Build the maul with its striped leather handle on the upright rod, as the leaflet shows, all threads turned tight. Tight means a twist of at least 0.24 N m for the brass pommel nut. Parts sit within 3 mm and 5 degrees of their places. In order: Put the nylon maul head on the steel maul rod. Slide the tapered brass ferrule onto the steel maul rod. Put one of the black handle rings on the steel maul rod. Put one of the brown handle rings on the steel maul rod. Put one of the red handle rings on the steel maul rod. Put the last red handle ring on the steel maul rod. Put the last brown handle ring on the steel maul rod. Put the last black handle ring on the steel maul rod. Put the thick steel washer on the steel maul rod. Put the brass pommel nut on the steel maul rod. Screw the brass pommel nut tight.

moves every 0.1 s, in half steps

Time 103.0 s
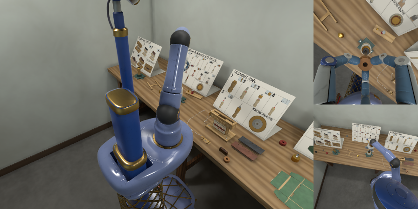C537 R536655551503598518574510433027t500477632i519510632m482509632e521571463

hold
hold
hold
R501518499t500504498i495496498m507495495
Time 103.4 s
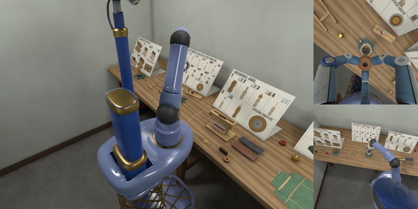C537 R536655551503598518574510433027t500477632i519510632m482509632e521571463

R500536500504500499500t500503499i497497499m506496496e508502500
R500546500516500496500i498497499m505496496
R500546497528500494500t500502499i498498499m504497497
R500546497535502493500i498498499m503498498
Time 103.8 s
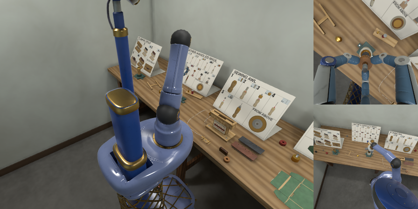C537 R536665552506595531574517435028t500476633i520510633m482509631e522570461

R500546497537502492500
R500548497530500493500i498499499m502498500
R500548497520500494500
R500542500511500497500t500502499m502498500
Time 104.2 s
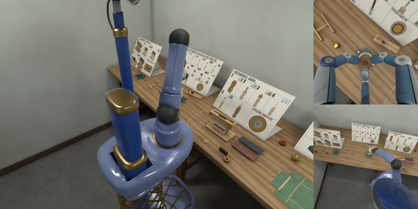C537 R536675552510587548575525438030t500476633i521510633m481510632e520569459

R500530503t500503498
R500514500t500502499i498499498m502499499
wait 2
Ri498500499m501500500
Rt500501499
